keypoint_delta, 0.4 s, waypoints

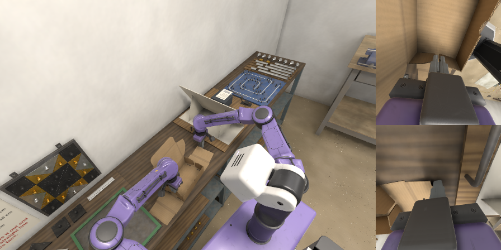R 0 958 738, 0 100 0, 55 0 83, 0. L -150 915 437, 0 100 1, 83 0 -55, 5. Base. Camera 976, -6 72 69, 100 9 0

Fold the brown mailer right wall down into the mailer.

R491489490497500497502500504 L497514499503500496494500501 B500500500
